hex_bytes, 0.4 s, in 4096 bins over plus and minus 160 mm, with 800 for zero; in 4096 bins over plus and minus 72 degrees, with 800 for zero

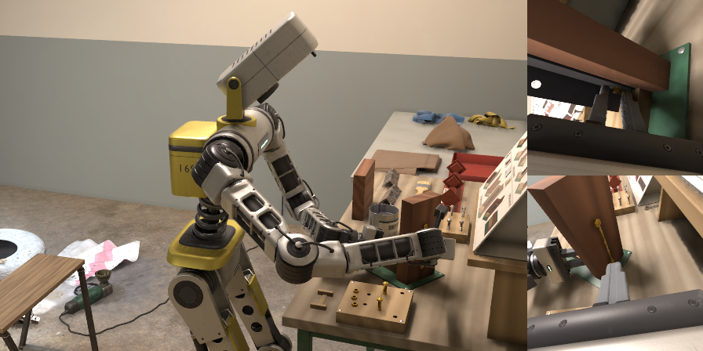R 403 704 1441, 24 47 85, 96 0 -27, 0. L 372 793 1582, 96 26 -5, -27 94 -20, 19. Base. Camera 1667, 0 33 94, 100 0 0

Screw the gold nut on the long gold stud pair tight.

800800800800800800FFF7F87BD8064607F7545C13800800800
